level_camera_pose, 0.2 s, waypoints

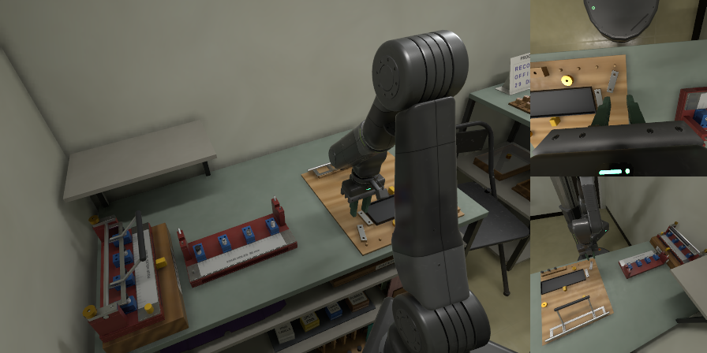R 206 733 706, -2 100 3, -93 -1 -36, 28. Base. Camera 851, -6 63 77, 99 10 0
R551683427498600503407499464028 B500500500

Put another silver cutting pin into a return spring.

R567684429499600502407500464028
